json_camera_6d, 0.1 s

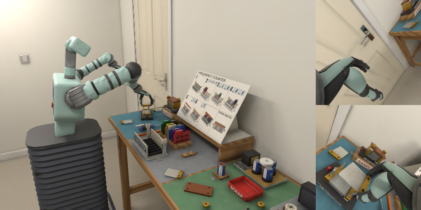R -80 -6 1680, 3 93 36, 99 -6 9, 51, tips 13 8 104, 17 72 105, 4 72 105. L -314 -238 2095, 3 94 33, -97 11 -23, 66, tips 13 0 105, 18 -79 105, 3 -79 105. Base. Camera 658, -2 -94 -33
{"right": {"position": [-0.080, -0.006, 1.680], "rotation": [-0.110, -0.352, 0.930, 0.994, -0.063, 0.094], "gripper": 0.051, "thumb": [0.013, 0.008, 0.104], "index": [0.017, 0.072, 0.105], "middle": [0.004, 0.072, 0.105]}, "left": {"position": [-0.314, -0.238, 2.095], "rotation": [0.251, 0.315, -0.915, -0.968, 0.107, -0.229], "gripper": 0.066, "thumb": [0.013, 0.000, 0.105], "index": [0.018, -0.079, 0.105], "middle": [0.003, -0.079, 0.105]}, "base": [0.000, 0.000, 0.000]}

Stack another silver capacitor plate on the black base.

{"right": {"position": [-0.080, -0.002, 1.681], "rotation": [-0.110, -0.352, 0.930, 0.994, -0.063, 0.094], "gripper": 0.036, "thumb": [0.014, 0.028, 0.102], "index": [0.018, 0.059, 0.105], "middle": [0.003, 0.063, 0.104]}, "left": {"position": [-0.314, -0.238, 2.095], "rotation": [0.251, 0.315, -0.915, -0.968, 0.106, -0.229], "gripper": 0.066, "thumb": [0.013, 0.000, 0.105], "index": [0.018, -0.079, 0.105], "middle": [0.003, -0.079, 0.105]}, "base": [0.000, 0.000, 0.000]}
